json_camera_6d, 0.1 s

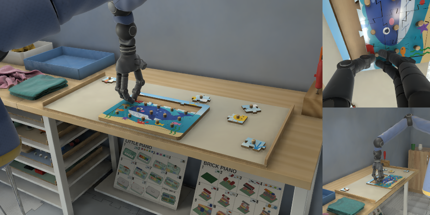R -116 -43 1319, 4 90 43, -68 34 -65, 1, tips 0 -13 176, 15 14 178, -15 8 177. Camera 570, -4 -90 -43
{"arm": {"position": [-0.116, -0.043, 1.319], "rotation": [0.733, 0.266, -0.627, -0.679, 0.339, -0.650], "gripper": 0.001, "thumb": [0.000, -0.013, 0.176], "index": [0.015, 0.014, 0.178], "middle": [-0.015, 0.008, 0.177]}}

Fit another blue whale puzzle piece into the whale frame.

{"arm": {"position": [-0.116, -0.040, 1.321], "rotation": [0.733, 0.266, -0.626, -0.679, 0.340, -0.650], "gripper": 0.000, "thumb": [0.000, -0.010, 0.175], "index": [0.015, 0.010, 0.177], "middle": [-0.015, 0.008, 0.177]}}
